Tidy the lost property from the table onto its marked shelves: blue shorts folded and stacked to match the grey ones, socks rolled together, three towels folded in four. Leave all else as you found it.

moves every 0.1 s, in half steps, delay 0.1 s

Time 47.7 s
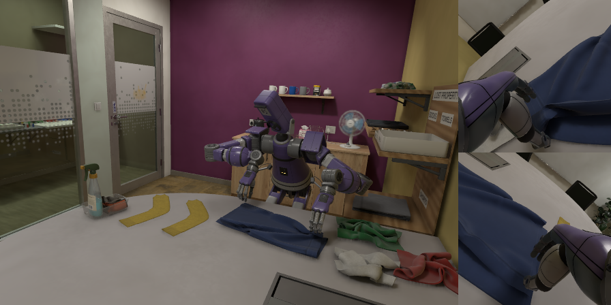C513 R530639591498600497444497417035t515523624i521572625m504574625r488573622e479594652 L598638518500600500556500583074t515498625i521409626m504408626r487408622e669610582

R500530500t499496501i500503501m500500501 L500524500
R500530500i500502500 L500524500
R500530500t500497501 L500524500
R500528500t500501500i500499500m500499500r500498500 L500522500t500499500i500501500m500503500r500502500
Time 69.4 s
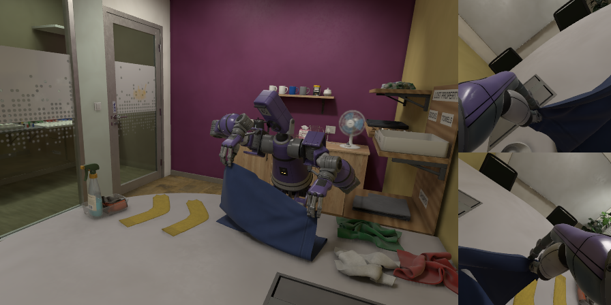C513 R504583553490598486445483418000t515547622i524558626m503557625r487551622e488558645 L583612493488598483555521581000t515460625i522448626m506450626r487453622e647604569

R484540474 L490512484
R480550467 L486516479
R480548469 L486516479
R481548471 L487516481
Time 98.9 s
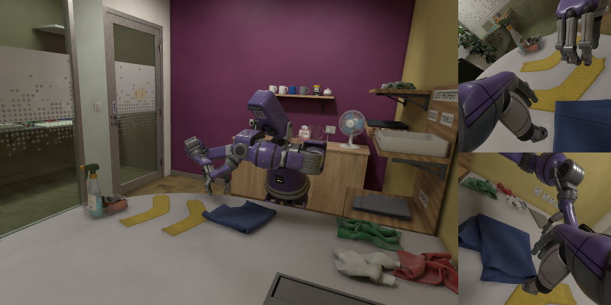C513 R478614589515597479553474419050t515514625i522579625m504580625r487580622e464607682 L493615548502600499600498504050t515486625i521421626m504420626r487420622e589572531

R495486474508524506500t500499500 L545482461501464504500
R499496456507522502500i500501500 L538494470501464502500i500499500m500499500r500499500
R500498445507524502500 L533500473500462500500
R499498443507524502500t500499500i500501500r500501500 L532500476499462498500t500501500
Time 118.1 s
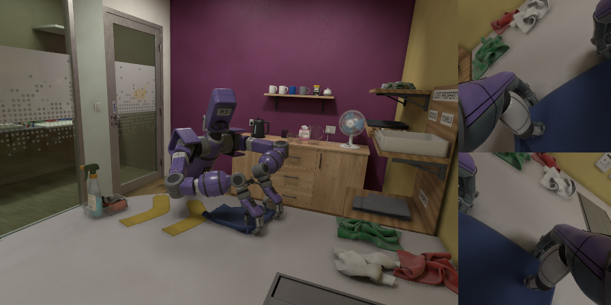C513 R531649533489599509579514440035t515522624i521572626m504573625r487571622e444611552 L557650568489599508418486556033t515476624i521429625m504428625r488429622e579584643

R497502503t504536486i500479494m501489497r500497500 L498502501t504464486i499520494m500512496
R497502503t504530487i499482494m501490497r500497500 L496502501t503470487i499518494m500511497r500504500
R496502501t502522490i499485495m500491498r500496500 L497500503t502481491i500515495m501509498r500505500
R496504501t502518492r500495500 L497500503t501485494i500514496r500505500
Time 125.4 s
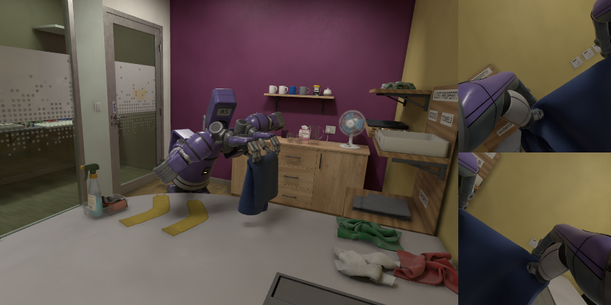C513 R531573534546582465565443451001t519544622i521561626m504558625r488553622e434593548 L556573568547582468432557546000t521456622i519440626m505446625r487451621e570543649

hold
hold
hold
hold
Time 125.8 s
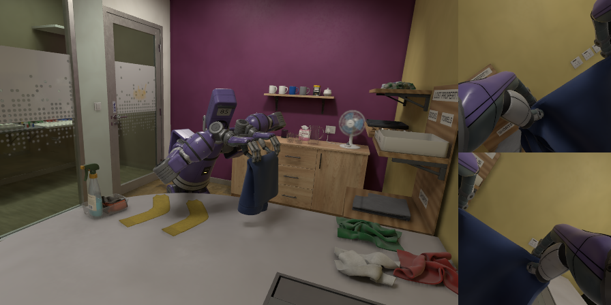C513 R531573534546582465565443451001t519544622i521561626m504558625r488553622e434593548 L556573568547582468432557546000t521456622i519440626m505446625r487451621e570543649

hold
hold
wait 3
R504498518499504498500 L511500513499506498500e512496523
R510498535499510498500 L522500526497510499500e529500545
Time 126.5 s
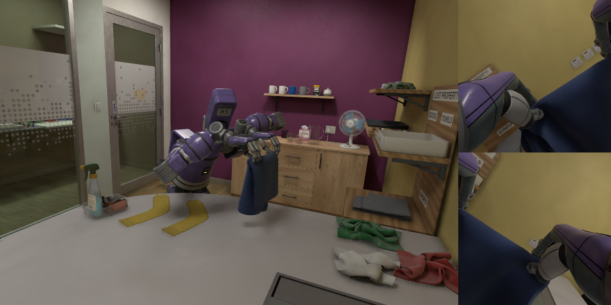C513 R530573534546582465565443450001t519544622i521561626m504558625r488553622e434593548 L556573568547582467433557547000t521456622i519440626m505446625r487451621e570543649

R514498546497512499500 L527500533497512499500e534504554
R513498544497512497500 L527500533499514498500e536512555
R511500543497510497500 L526500531499516498500e540528554
R511500543499510498500 L525500529497514499500e541538551
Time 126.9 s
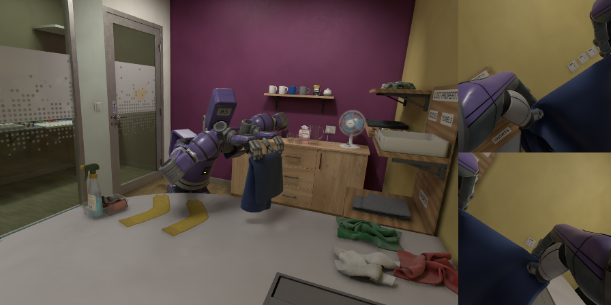C513 R533572543544580460559440446001t519544622i521561626m504559625r488553622e440592548 L562573575545581462439559552000t521456622i519440626m505446625r487451621e577544659

R513500542499512498500 L525500529497514497500e536542547
R512500540497512499500 L525498529497514497500e535544551
R510498541497512499500 L526500531497514499500
R510500539497510499500 L525500529499512498500
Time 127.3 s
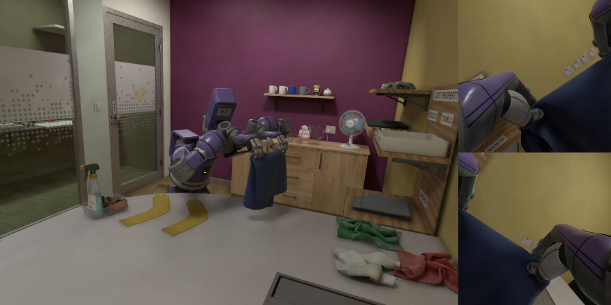C513 R536572551542579456554439442001t519544622i521561626m504559625r488553622e450590548 L567573581542579456445561557000t521456622i519440627m505446625r487451621e585553670

R507500527 L515498518
R503500509500502500500 L505500507500502500500
hold
hold
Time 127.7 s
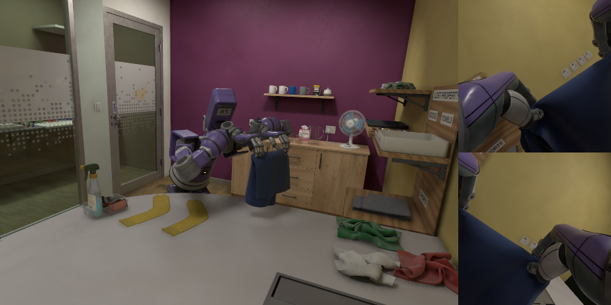C513 R537572556541579453552438441001t519544622i521561626m504559625r488553622e457589549 L570573584540579454448561560000t521456622i519440626m505446625r487451621e588556678

hold
Le504514494
Le512546481
Le516566473
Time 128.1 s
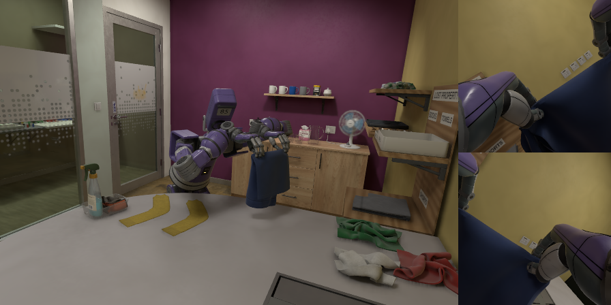C513 R537572556541579454552438441001t519544622i521561626m504559625r488553622e457589549 L570573584541579454448561560000t521456622i519440626m505446625r487451621e588558678

Le512570468
L499498498e506572462
Le503576461
Re497494499 Le496576459
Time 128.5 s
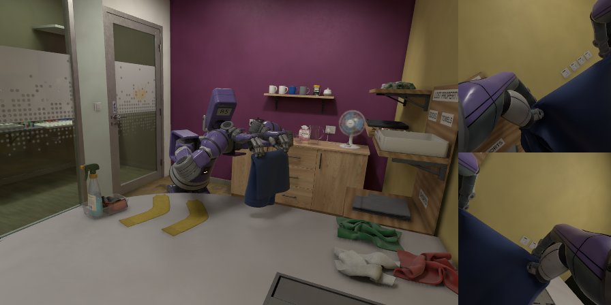C513 R537572556541579454552438441001t519544622i521561626m504559625r488553622e457589549 L570572584540579454448561560000t521456622i519440626m505446625r487451621e591572671

Le491578457
Le485576457
L500500500499500498500e477572453
R498498501 Le466592440
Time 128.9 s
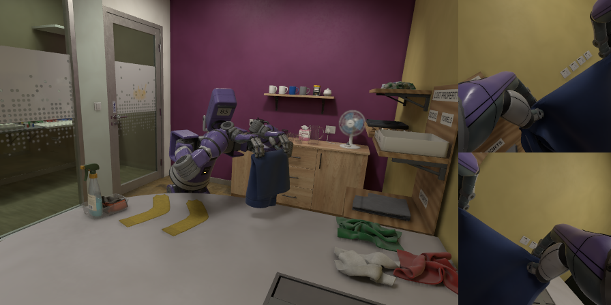C513 R537573556541579454552438441001t519544622i521561626m504559625r488553622e456588549 L570572584540579454448561560000t521456622i519440626m505446625r487451621e589586663

Le460584442
L500500500e466556457
Le479530476
hold
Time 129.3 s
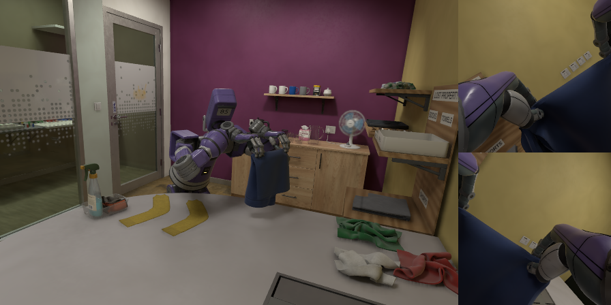C513 R537572556541579454552438441001t519544622i521561626m504559626r488553622e456588549 L570573584540579454448561560000t521456622i519440626m505446625r487451621e581603652

hold
hold
hold
B502502502
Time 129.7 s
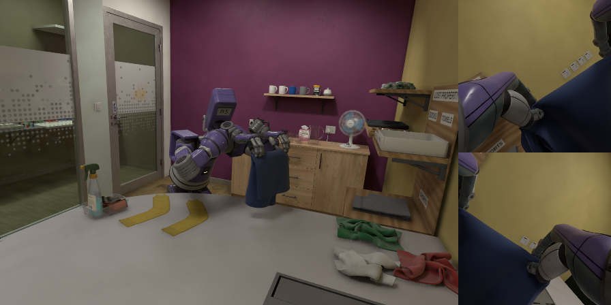C513 R537572556541579454552438441001t519544622i521561626m504559626r488553622e456588549 L570573584540579454448562560000t521456622i519440626m505446625r487451621e581604651

B506507506
B511512510
B515516513
B518520517
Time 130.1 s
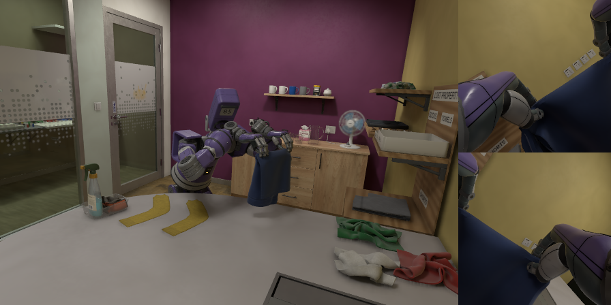C513 R544572557542579455553438442001t519544622i521561626m504559626r488553622e461588548 L576573586542579455447562559000t521456622i519440626m505446625r487451621e585604653

B521524520
B525528523
B527531525
B530534528
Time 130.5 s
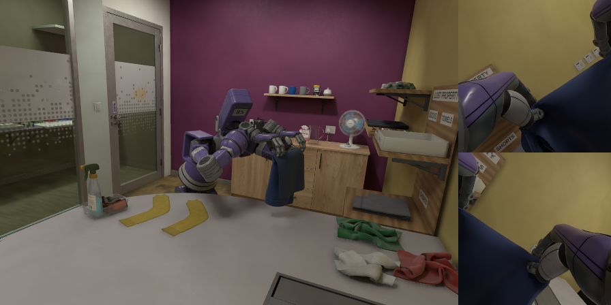C513 R565572562545579457556438445001t519544622i521561626m504559626r488553622e482588548 L596572593544579457444562555000t521456622i519440626m505446625r487451621e599604660

B531535530
B532537531
B534539532
B534539532
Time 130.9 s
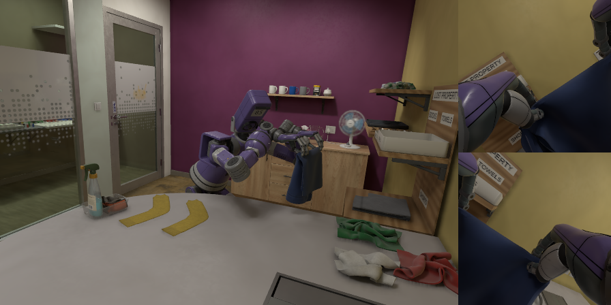C513 R595572572548579461561438450001t519544622i521561626m504559625r488553622e513588551 L623573605548579461439562550000t521456622i519440626m505446625r487451621e620604672

B534539533
B534539532
B534539531
B532536530
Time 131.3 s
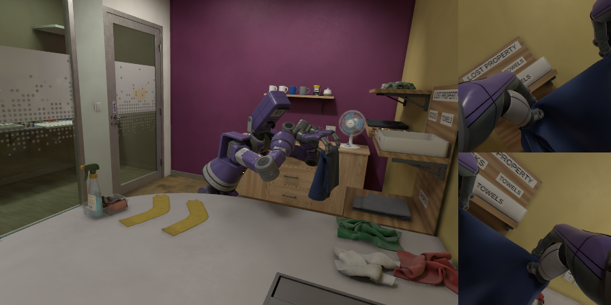C513 R627572586552579466566438457001t519544622i521561626m504558625r488553622e547588556 L652573622551579466435562544000t521456622i519440626m505446625r487451621e642604687

B529533528
B527531526
B525529524
B522525521
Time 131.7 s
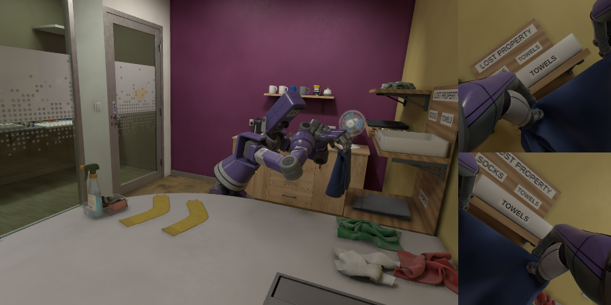C513 R653572600554579471569438462001t520544622i521561626m504558625r488552622e577588564 L674573637554579470431562538000t521456622i519440626m505446625r487451621e660604702

B519520517
B515516514
B511512510
B507508507
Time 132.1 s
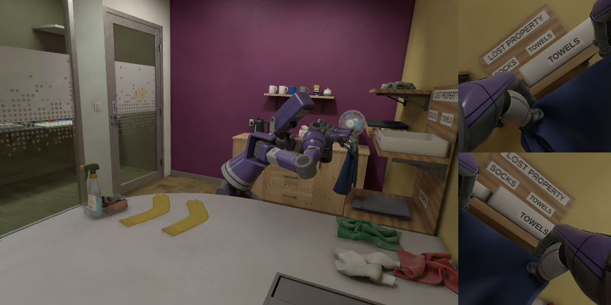C513 R668573609556579473571438466001t520544622i521561626m504558625r488552622e595588570 L688573648555579473429561535000t521456623i519440626m505446625r487451621e670604713

hold
hold
hold
hold
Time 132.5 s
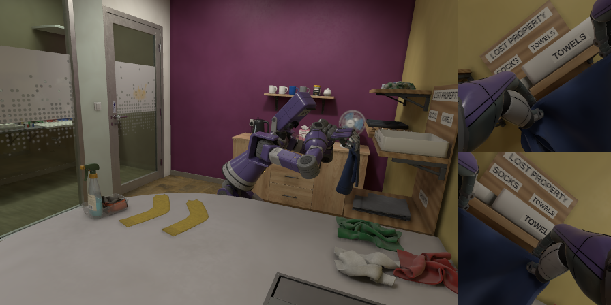C513 R670572610556579474571438466001t520544622i521561626m504558625r488552622e599588572 L689573649556579474429562534000t521456623i519440626m505446625r487451621e672604715

hold
hold
hold
hold
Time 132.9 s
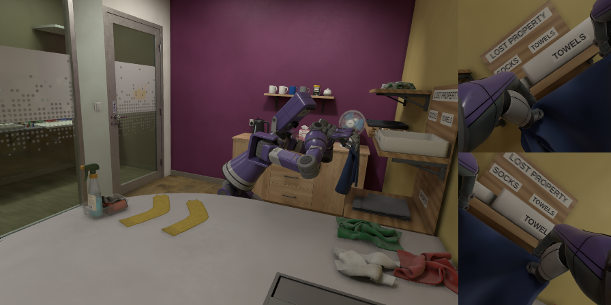C513 R670572610556579474571438466001t520544622i521561626m504558625r488552622e599588572 L689573649556579474429562534000t521456623i519440626m505446625r487451621e672604715

hold
hold
hold
hold
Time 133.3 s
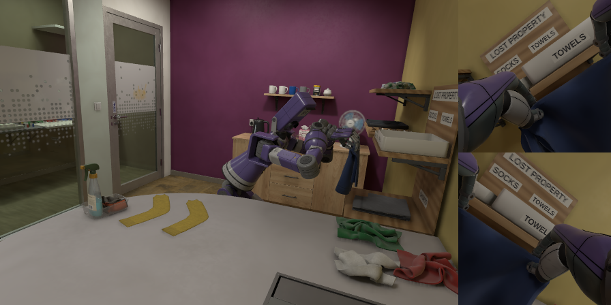C513 R670572610556579474571438466001t520544622i521561626m504558625r488552622e599588572 L689573649556579474429562534000t521456623i519440626m505446625r487451621e672604715

hold
hold
hold
hold
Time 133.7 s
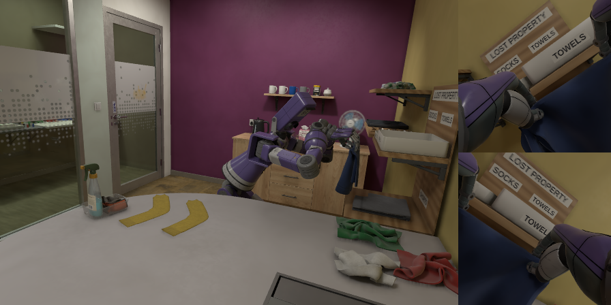C513 R670572610556579474571438466001t520544622i521561626m504558625r488552622e599588572 L689573649556579474429562534000t521456623i519440626m505446625r487451621e672604715

hold
hold
hold
hold
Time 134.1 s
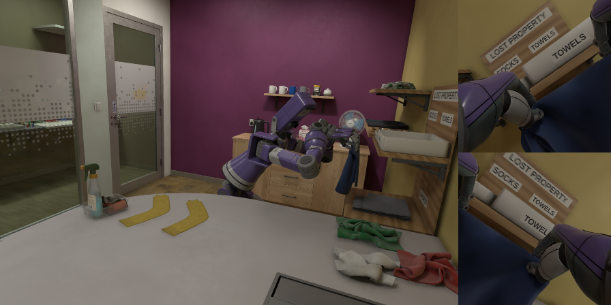C513 R670572610556579474571438466001t520544622i521561626m504558625r488552622e599588572 L689573649556579474429562534000t521456623i519440626m505446625r487451621e672604715

hold
hold
hold
hold
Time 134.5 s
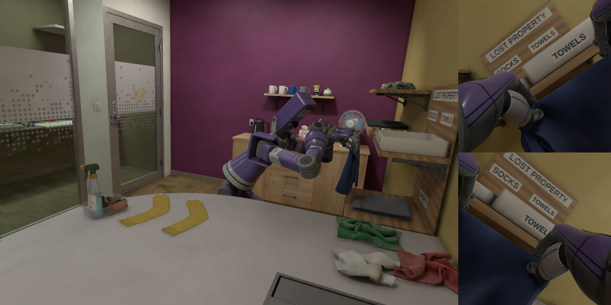C513 R670572610556579474571438466001t520544622i521561626m504558625r488552622e599588572 L689573649556579474429562534000t521456623i519440626m505446625r487451621e672604715

hold
R500502500 L500502500
R507508502499500498500 L507508502499500498500
R512516504499502496500 L514514504499502496500
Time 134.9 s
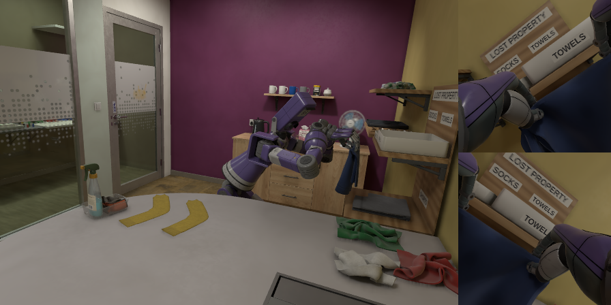C513 R670573610556579474571438466001t520544622i521561626m504558625r488552622e599588572 L689573649556579474429562534000t521456623i519440626m505446625r487451621e672604715

R517520505499502496500 L517518505499502496500
R517520505497502497500 L516520503496502495500
R516520503496502495500 L518520502
R516520503498502494500 L518520502497500497500
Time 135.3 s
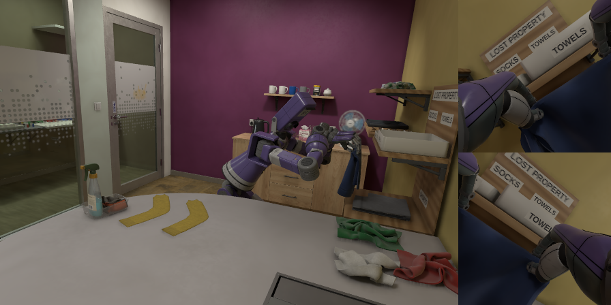C513 R674577611558577471569436466001t520544622i521561626m504558625r488552622e600591573 L693577650558577472432564534000t521456623i519440626m505446625r487451621e671608720

R518522498498502494500t501531483 L520522497496500495500
R520526491498500494500 L520524491497500492500
R521526488498500494500 L519526489498500494500
R521528488498500494500t501531482i498472488 L522528490496500495500
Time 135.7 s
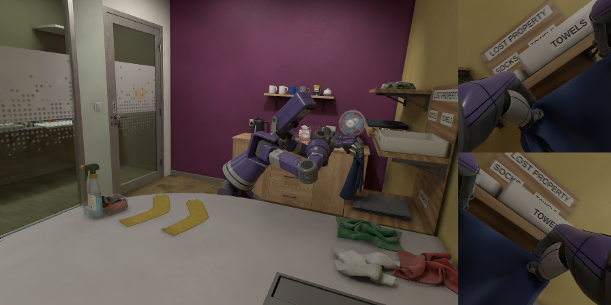C513 R678582610560574470566433467001t520545622i521562627m504559626r488552622e600595573 L698582649561574470434568533000t521456622i519440626m505446625r487451621e670613724

R520526491496500495500 L522528490495500493500
R522528490496500495500r500499499e490516497 L522528490
R525530487i497471487m501486493e490514497 L525528487499500496500
R529532486r500499500e493516498 L529532486
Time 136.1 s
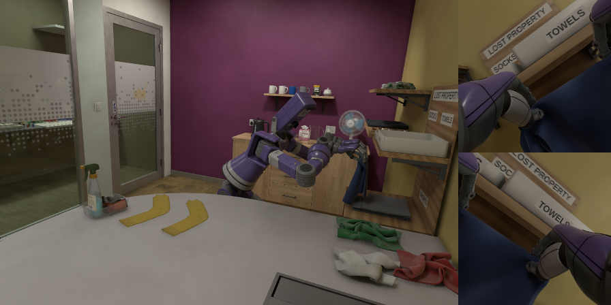C513 R683588608563571468564430468001t521544622i523562627m504559626r488552622e598599572 L702588647563571469436570532000t521456622i519440626m505446625r487451621e667618727

R531532485i497471487r500499500e496514501 L531532485
R531532485 L531532487
R531532485 L531530487
R531530485 L531532485
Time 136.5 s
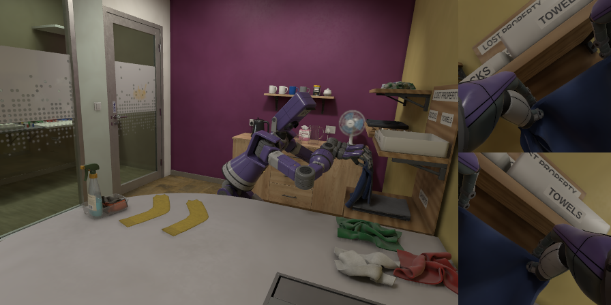C513 R690595604563571468564430468000t521544622i521562627m505558626r488552622e597602573 L709595643563571469437571532000t521456622i519440626m505446625r487451621e665621728

R529530486 L529530486e496506501
R527530486 L527530486501500502500
R527530486503500501500 L527528486
R529530486 L529530486
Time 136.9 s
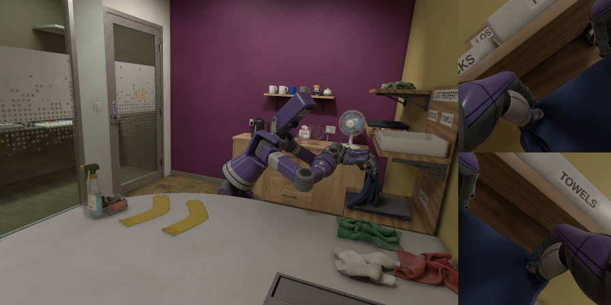C513 R696602601563571468564430468000t521544622i521562627m505558626r488551622e597605574 L715602640563572469436570532000t521456622i519440626m505446625r487451621e664623728

R529530486 L529530486499500503500
R527530486501500502500e504504505 L528530488
R527530486e506502504 L528530488501500502500
R525526487501500502500 L526528489
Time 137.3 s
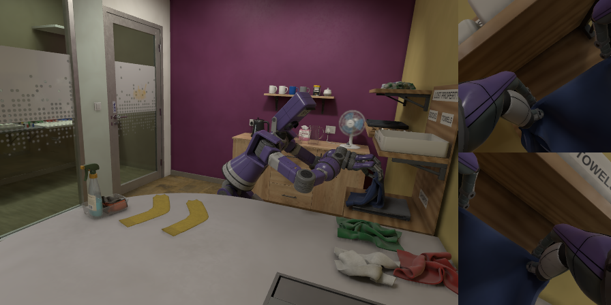C513 R702608598561573469565431467000t521544622i521562627m505558626r488551622e598607575 L722608637562573469435569532000t521456622i519440626m505446625r487451621e663625726

R516518492 L518516491
L505504496
R500500500 L500498500500500500500
hold
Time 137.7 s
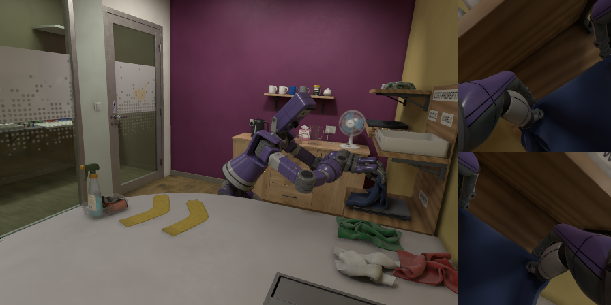C513 R705611597561573469565432467000t521544622i521562627m505558626r488551622e599608576 L725611635561573470435568533000t521456622i519440626m505446625r487451621e663626725

hold
hold
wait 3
R501502497 L502502499
R516514492503500503500 L516516492501500504500
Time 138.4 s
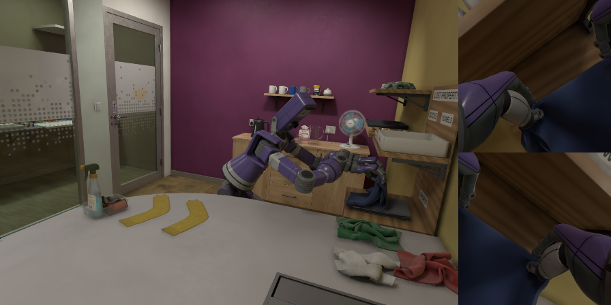C513 R705611597561573469565432467000t521544622i521562627m505558626r488551622e599608576 L725611635561573470435568533000t521456622i519440626m505446625r487451621e663625725

R533530484505500507500 L531532485503500509500
R539538480503500509500 L540538482506500511500
R539540480504500511500 L540540482505500509500e507488478
R538538480505500509500 L538538482503500509500
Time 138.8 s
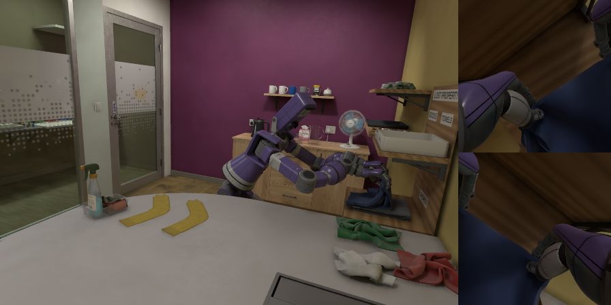C513 R712618593557577471569437466000t521544622i521562627m505558626r488551622e601609578 L731618632557578472431563535000t521456622i519440626m505446625r487451621e664625722

R538536482505500509500 L538536482503500509500
R534534484506500511500 L534534482504500511500
R533530484507500513500e523486517 L533530484506500511500
R531526485506500511500 L531526485506500511500
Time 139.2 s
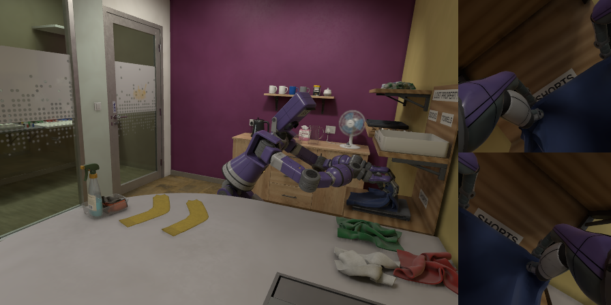C513 R719626590550583475574444463001t521544622i521561627m505558626r488551622e606609582 L739626628550583475426556537000t521456623i519440626m505446625r487451621e665622716

R531526485506500511500 L531526485507500513500
R529528486507500513500t500532481 L531530487505500513500
R529526486507500513500 L531526485505500513500
R527524486507500513500 L528524488507500513500
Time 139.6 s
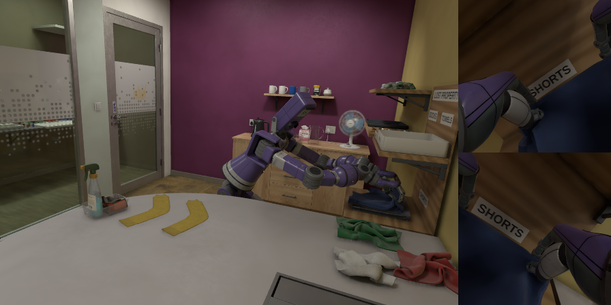C513 R725632586542588479579453461001t520544622i521561627m505558625r488551622e611606587 L745632625542588479421547539000t521457623i519440626m505446625r487451621e666618709

R523522488507500513500 L521520488507500513500
R520518491506500511500 L518520491506500511500
R518518491504500511500 L518518491506500511500
R522520490505500513500 L522520490507498513500
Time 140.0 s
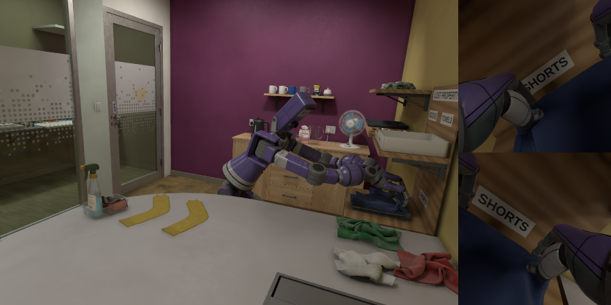C513 R730637584534592483583462459001t520544622i521561627m505558625r488551622e617603593 L749637623534592483418538542000t521457623i519440626m505446625r487451621e667612701

R519520489507502513500 L520518491504498511500
R511514494 L513514493503500508500
R503508497m499487494
hold
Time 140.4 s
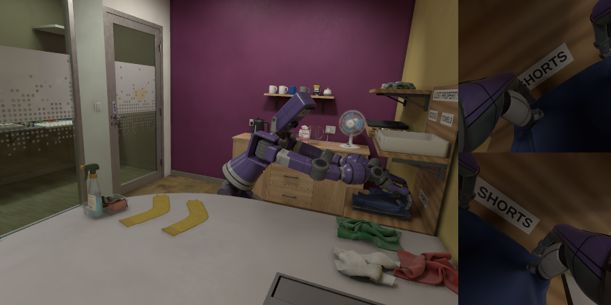C513 R733639583528595487585469457001t520544622i521561627m505558625r488551622e623599601 L752640621528595486415531543000t521457623i519440626m505446625r487451621e666605693

hold
R503504497r500499500 L502504499
R502502495t500527485i499475489m501488495r499500500 L502502499t499472485i500524490m500510495r500499501
R502502495497500499500t497512495i500485494m501494497r500504500 L504502499499500498500t496488495i501514495m499503498r500495501
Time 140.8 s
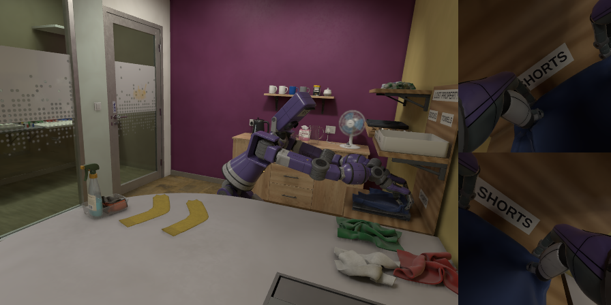C513 R733639583528595487585469457001t520544622i521561627m503558626r488551622e623599602 L752639621528595486415531543000t521457623i519440626m505446625r487451621e666605692

R503500497t495496501i500495498m501499499r500507500 L504500499t493503501i499505498m499498500r500492500
R503500497t495490502i501500499m501503500r501509500 L503498497t491509501i496499499m499494500r500489500
R503498497499500498500t494492501i500498498m501501499r500504500 L504496499499500498500t492507501i498502499m500497500r500495500
R503498497t495489501i500503499m501505500r500506500 L504498499t494510500i498496499m500493500r500494500
